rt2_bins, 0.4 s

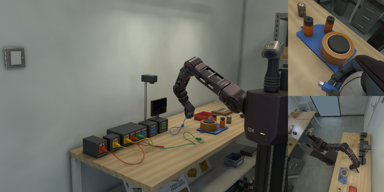R 12 -623 88, -6 -38 -93, -53 79 -29, 5, tips 13 30 104, 20 48 106, 5 48 105, -8 34 50, -18 33 45. Base. Camera 1142 790 574, -48 -85 -20, -87 49 1

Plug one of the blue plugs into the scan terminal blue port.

0 188 182 138 119 82 181 255 128 128 128 128 128 128 128 128 128 128 128 127 128 129 127 128 128 128
